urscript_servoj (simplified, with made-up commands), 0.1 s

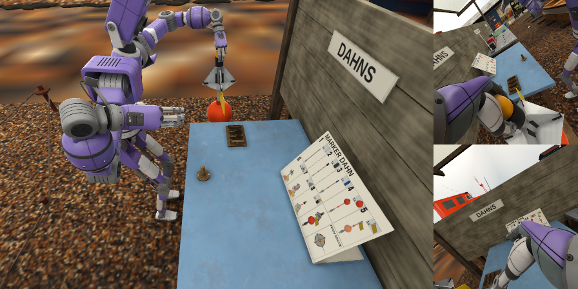R joints 14 55 80 115 112 -104 56, 263 -402 1290, 27 84 -47, 95 -31 0, 96, tips 15 -12 123, 21 106 124, 4 106 125, -13 107 122. L joints 132 72 -109 82 131 -79 -70, 461 358 1116, 1 0 -100, -23 97 0, 43, tips 15 -17 124, 24 -75 126, 6 -74 125, -10 -43 56. Torso joints 483. Base. Camera 408 -927 1658, 1 71 -71, 100 -3 -2
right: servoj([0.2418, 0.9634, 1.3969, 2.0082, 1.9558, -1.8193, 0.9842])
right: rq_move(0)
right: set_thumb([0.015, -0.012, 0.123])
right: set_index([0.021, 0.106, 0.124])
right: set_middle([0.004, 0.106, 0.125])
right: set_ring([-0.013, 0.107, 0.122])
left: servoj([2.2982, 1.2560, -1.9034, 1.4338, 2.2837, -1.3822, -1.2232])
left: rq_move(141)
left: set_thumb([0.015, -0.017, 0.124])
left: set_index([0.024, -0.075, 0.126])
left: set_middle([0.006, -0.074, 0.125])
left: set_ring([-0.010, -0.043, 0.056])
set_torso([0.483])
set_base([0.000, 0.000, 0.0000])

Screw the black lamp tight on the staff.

right: servoj([0.2433, 0.9663, 1.3995, 2.0076, 1.9583, -1.8195, 0.9863])
left: servoj([2.2437, 1.0728, -1.9071, 1.1960, 2.3741, -1.6841, -1.6939])
left: rq_move(180)
left: set_thumb([0.015, -0.034, 0.121])
left: set_index([0.023, -0.066, 0.124])
left: set_middle([0.006, -0.068, 0.123])
